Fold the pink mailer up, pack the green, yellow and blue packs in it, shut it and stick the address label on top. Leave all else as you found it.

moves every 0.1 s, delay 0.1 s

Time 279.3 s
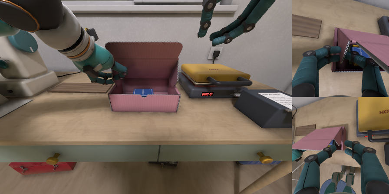C531 R537494317469580551594532508020t500481645i512518647m488519646e626444265 L477532328517570569598482495000t500510629i512494631m488493630e393495274 E500531

R461488492502496503500
R458501492503496502500
R459509492503496501500
R459513492504496501500e467507532
R460514493504496500500e466506530
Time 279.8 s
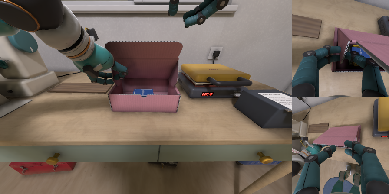C531 R516491313462577552592535516020t500481645i512518647m488519646e611446281 L477532328517570569598482495000t500510629i512494631m488493630e393495274 E500531

R460513493504496500500
R462512493504496500500
R475509495
R491503498501499501500
hold
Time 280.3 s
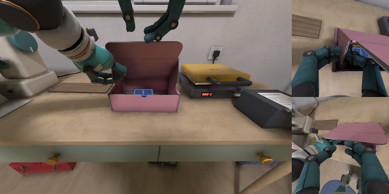C531 R499497309459574554591534523020t500481645i512518647m488519646e596450291 L477533328517570569598482495000t500510629i512494631m488493630e393495274 E500531

hold
Rt500501500i500499500
R500502503501500500500t500505500i500495500m500496500
R501503506502500499500
R502503507502500499500t500505500i500495500
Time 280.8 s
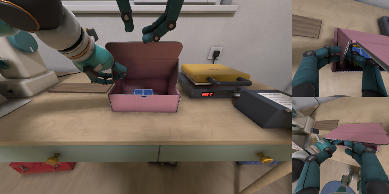C531 R499498310458573554591534524016t500484645i512516647m488517646e596451291 L477533328517570569598482495000t500510629i512494631m488493630e393495274 E500531

R501503507502501500500t500505500i500494500m500496500
R501504506t500505500i500495500m500496501
R500505506501500500500t500505500i500494500
R500506506t500505500i500494500m500495500
R500506505t500505500m500494500
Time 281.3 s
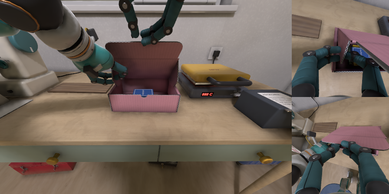C531 R499500314459572557591533524002t500491645i512508647m488512647e597453292 L477533328517570569598482495000t500510629i512494631m488493630e393495274 E500531

R500505502501500500500t500503500m500494500
R500505499502500500500m500495500
R500505498502500500500t500504498i500496498m500497498
R500506499502500500500t500507497i500494497m500496497
R500505500t500511495i500491496m500493496
